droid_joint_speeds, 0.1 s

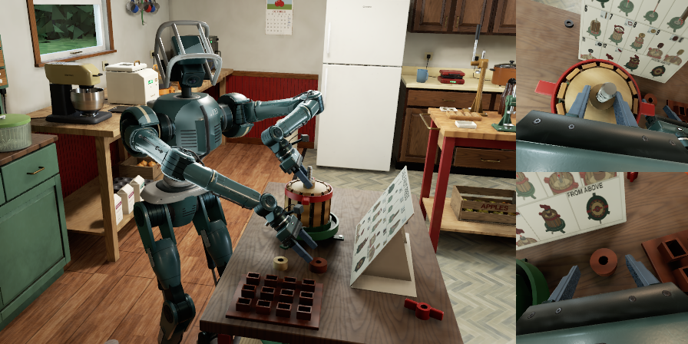R joints 86 8 -118 68 -132 26 -115, 643 43 57, 63 39 -67, 54 -84 1, 82. L joints 107 37 -108 119 -119 96 -61, 485 198 210, 52 40 -75, 61 -80 0, 41. Torso joints 412. Base. Camera 1507 -981 799, -70 63 -34, 67 74 2

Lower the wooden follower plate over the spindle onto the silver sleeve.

[0.03, 0.01, 0.00, 0.03, 0.02, 0.01, 0.00, 0.25, 0.00, -0.06, -0.20, 0.00, -0.07, -0.14, 0.14, 0.72, -0.011, 0.000, 0.000, 0.00]
